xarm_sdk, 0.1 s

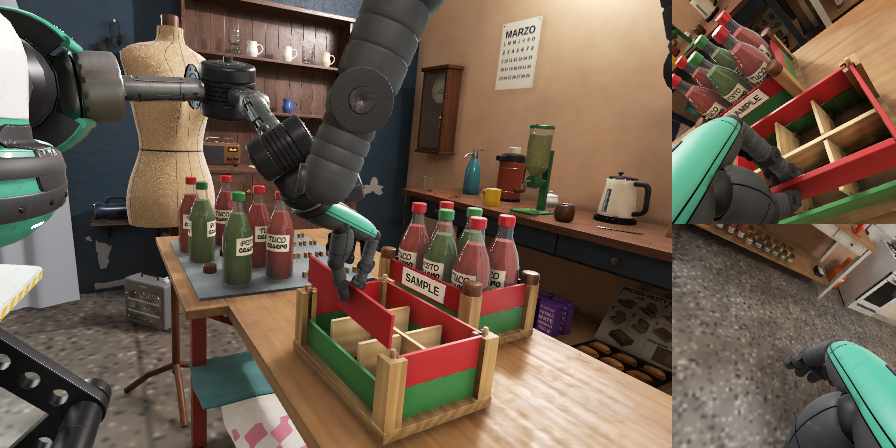R 354 -423 359, 0 1 -100, 94 -35 -1, 96, tips 15 -12 123, 21 106 124, 4 106 125, -13 107 122, -28 104 102. L 469 11 157, 3 7 -100, -93 -36 -6, 1, tips 15 -37 125, 25 -52 126, 6 -55 125, -10 -43 56, -22 -42 51. Base. Camera 262 -520 368, 31 93 -21, 95 -31 6
right.set_servo_cartesian([354.5, -423.5, 359.1, -179.6, -0.4, 69.4])
right.set_gripper_position(850)
right.move_thumb(15.0, -12.0, 123.1)
right.move_index(21.1, 105.7, 124.2)
right.move_middle(4.0, 106.2, 125.3)
right.move_ring(-12.5, 106.7, 121.6)
right.move_little(-28.2, 104.4, 102.2)
left.set_servo_cartesian([469.0, 11.2, 157.1, -176.8, 2.9, -68.6])
left.set_gripper_position(13)
left.move_thumb(15.0, -37.1, 124.7)
left.move_index(24.6, -51.8, 126.2)
left.move_middle(6.3, -55.4, 125.3)
left.move_ring(-10.3, -43.1, 56.1)
left.move_little(-22.0, -41.6, 51.2)
base.move(0.0, 0.0, 0.0)

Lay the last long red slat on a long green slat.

right.set_servo_cartesian([354.4, -423.2, 359.2, -179.6, -0.4, 69.4])
right.move_thumb(14.9, -11.9, 123.1)
right.move_index(21.1, 105.6, 124.3)
right.move_middle(3.9, 106.2, 125.3)
right.move_ring(-12.6, 106.7, 121.6)
left.set_servo_cartesian([469.4, 11.1, 150.3, -176.7, 3.1, -68.2])
left.set_gripper_position(0)
left.move_thumb(14.4, -51.8, 119.8)
left.move_index(23.5, -48.2, 124.9)
left.move_middle(5.9, -49.2, 122.3)
left.move_ring(-10.7, -42.7, 55.6)
left.move_little(-21.6, -41.6, 51.2)
base.move(0.0, -0.1, 0.0)
